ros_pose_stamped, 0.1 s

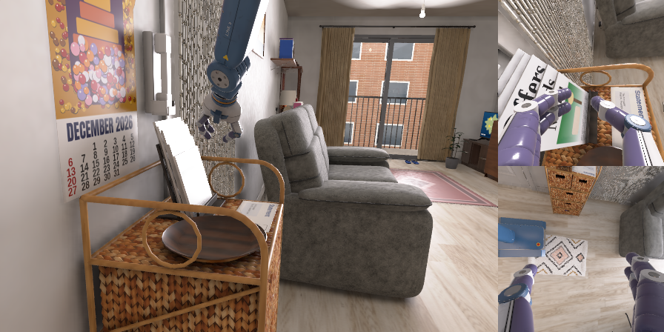R 545 -236 1363, 22 34 -91, 97 5 25, 126, tips 0 -75 146, 12 74 147, -12 74 147. L 699 645 1023, 69 27 -67, 7 -95 -31, 28, tips 0 23 146, 12 -22 147, -12 -22 146. Camera -159 420 1139, 96 16 -22, 17 -99 3
right_pose: {position: {x: 0.5445, y: -0.2364, z: 1.3629}, orientation: {x: -0.660, y: -0.722, z: -0.205, w: 0.032}}
right_gripper: {position: 0.1261}
right_thumb: {thumb_x: 0.0000, thumb_y: -0.0749, thumb_z: 0.1456}
right_index: {index_x: 0.0115, index_y: 0.0736, index_z: 0.1467}
right_middle: {middle_x: -0.0115, middle_y: 0.0736, middle_z: 0.1467}
left_pose: {position: {x: 0.6990, y: 0.6446, z: 1.0232}, orientation: {x: -0.914, y: 0.026, z: -0.373, w: 0.160}}
left_gripper: {position: 0.0280}
left_thumb: {thumb_x: 0.0000, thumb_y: 0.0232, thumb_z: 0.1456}
left_index: {index_x: 0.0115, index_y: -0.0219, index_z: 0.1467}
left_middle: {middle_x: -0.0115, middle_y: -0.0218, middle_z: 0.1463}

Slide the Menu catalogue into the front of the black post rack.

right_pose: {position: {x: 0.5447, y: -0.2366, z: 1.3633}, orientation: {x: -0.660, y: -0.722, z: -0.205, w: 0.032}}
left_pose: {position: {x: 0.6990, y: 0.6087, z: 1.0191}, orientation: {x: -0.921, y: -0.001, z: -0.369, w: 0.121}}
left_gripper: {position: 0.0851}
left_thumb: {thumb_x: 0.0000, thumb_y: 0.0553, thumb_z: 0.1456}
left_index: {index_x: 0.0115, index_y: -0.0540, index_z: 0.1468}
left_middle: {middle_x: -0.0115, middle_y: -0.0534, middle_z: 0.1468}
